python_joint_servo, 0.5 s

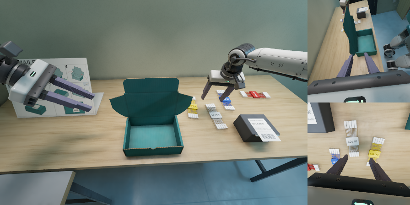R joints 97 40 -110 72 -88 68 -140, 615 -298 881, 21 -3 -98, 12 99 0, 84. L joints 114 79 -111 109 -49 62 -62, 438 233 1019, 16 -68 -71, -99 -15 -8, 44. Torso joints 346. Base. Head 1 46. Camera 150 2 1316, 70 1 -72, 2 -100 0
right.servo_j([1.699, 0.691, -1.918, 1.265, -1.535, 1.186, -2.439])
right.gripper.move(0.084)
left.servo_j([1.987, 1.370, -1.934, 1.905, -0.861, 1.081, -1.088])
left.gripper.move(0.044)
torso.move(0.346)
base.move(0.000, 0.000, 0.000)
head.move(0.019, 0.800)

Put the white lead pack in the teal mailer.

right.servo_j([1.651, 0.712, -1.908, 1.204, -1.455, 1.250, -2.664])
right.gripper.move(0.081)
left.servo_j([1.988, 1.371, -1.934, 1.906, -0.861, 1.080, -1.087])
head.move(0.021, 0.799)
